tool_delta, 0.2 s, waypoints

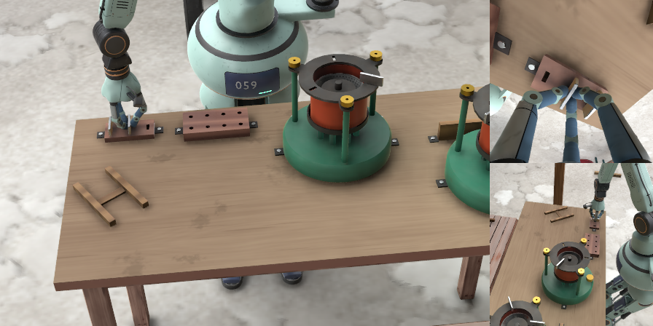R -359 1253 1610, 0 100 0, -100 0 -8, 7, tips 0 -14 147, 6 5 147, -11 6 146. Base. Camera 1289, -3 66 75, 100 5 0

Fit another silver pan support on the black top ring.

R500501500500500499498t500522488i478486482m523487484 B500500500
